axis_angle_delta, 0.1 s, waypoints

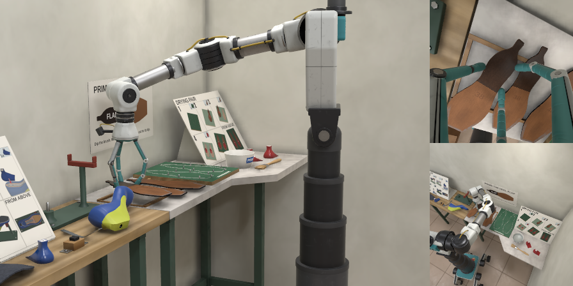R 640 -39 46, 3 -2 -100, -35 -93 1, 62, tips 0 -42 199, 32 18 199, -29 17 199. Base. Camera -24 1996 543, 18 -97 -17, -98 -18 -1

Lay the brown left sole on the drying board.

position: 0.0 0.0 0.3; rotation: 0.80 -0.22 0.56 0.8; gripper: 4.8; thumb: 0.0 1.3 -0.1; index: -0.6 -1.1 -0.2; middle: 0.2 -0.8 -0.2
base: 0.0 0.0 0.0
